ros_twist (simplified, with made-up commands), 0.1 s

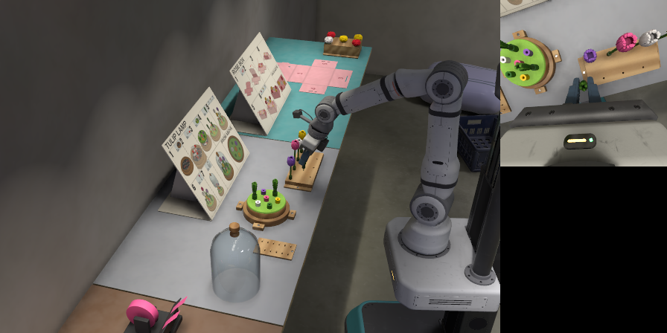R 450 -188 126, 30 -15 -94, -43 -90 1, 14. Camera 546 1463 1209, 4 -83 -56, -100 -4 -1

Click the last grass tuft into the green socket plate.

twist: {linear: {x: 0.120, y: 0.207, z: 0.021}, angular: {x: 0.00, y: 0.00, z: 0.00}}
gripper: {position: 0.011}
